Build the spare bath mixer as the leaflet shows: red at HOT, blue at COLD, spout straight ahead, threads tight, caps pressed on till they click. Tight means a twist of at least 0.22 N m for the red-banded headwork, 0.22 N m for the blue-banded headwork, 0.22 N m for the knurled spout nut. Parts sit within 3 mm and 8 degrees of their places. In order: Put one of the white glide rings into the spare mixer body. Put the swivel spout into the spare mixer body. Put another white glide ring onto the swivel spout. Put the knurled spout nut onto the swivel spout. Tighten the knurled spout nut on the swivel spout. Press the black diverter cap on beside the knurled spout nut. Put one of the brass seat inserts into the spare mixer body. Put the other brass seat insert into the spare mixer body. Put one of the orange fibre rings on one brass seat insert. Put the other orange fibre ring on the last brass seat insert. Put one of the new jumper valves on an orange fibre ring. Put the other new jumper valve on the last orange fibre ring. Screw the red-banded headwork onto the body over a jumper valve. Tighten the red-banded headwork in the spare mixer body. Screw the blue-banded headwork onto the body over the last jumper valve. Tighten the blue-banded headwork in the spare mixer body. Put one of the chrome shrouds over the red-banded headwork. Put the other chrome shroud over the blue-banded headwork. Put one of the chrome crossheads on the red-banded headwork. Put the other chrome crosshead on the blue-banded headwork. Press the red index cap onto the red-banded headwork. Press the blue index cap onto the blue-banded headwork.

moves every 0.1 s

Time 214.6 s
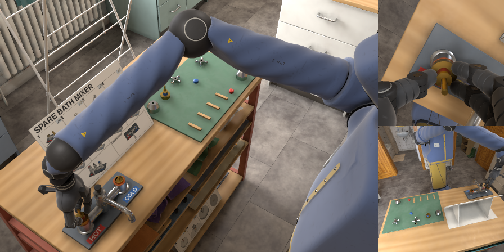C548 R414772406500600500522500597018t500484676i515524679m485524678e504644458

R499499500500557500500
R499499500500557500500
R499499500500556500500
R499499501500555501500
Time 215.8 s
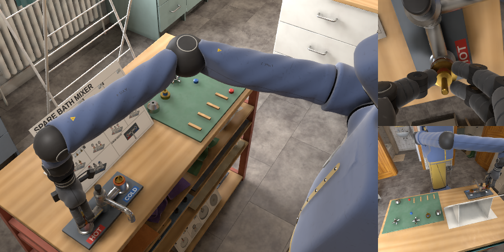C548 R414772408500600500553500415017t500484676i515524679m485524678e500671471

R502499500501550500500
R502499499501549501500e500505501
R503499499501549501500e500501500
R503499499501550500500e500501499
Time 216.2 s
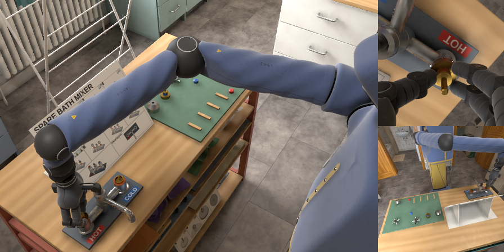C548 R414772408500600500484500401018t500484676i515524678m485524678e500673473

R502499499501550500500e500500498
R502499498501550500500e499501496
R502499498501550500500e499502496
R502499498500550500500e499501497
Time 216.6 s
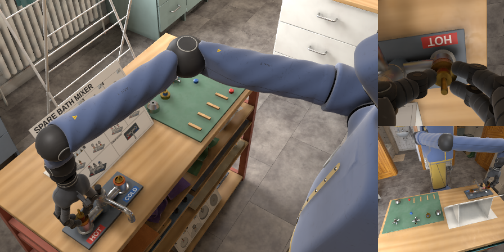C548 R415772408500600500422500437018t500484676i515523678m485524678e500673473

R502499498500549500500e498501495
R502499498501549499500e499503495
R501499497501550499500e499503494
R501499497500550500500e498501494
